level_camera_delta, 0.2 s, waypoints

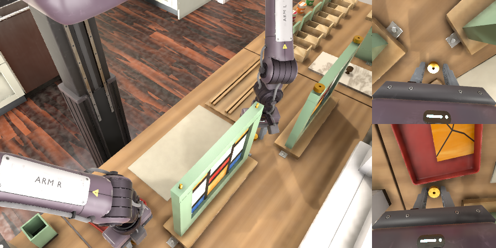R -132 750 228, 0 100 0, 65 0 76, 31. L 232 750 562, 0 100 0, -100 0 -8, 42. Base. Camera 766, 0 77 63, 100 0 0

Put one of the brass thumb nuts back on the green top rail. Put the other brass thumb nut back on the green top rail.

R500500500501501500469 L500500499500500499460 B500500500
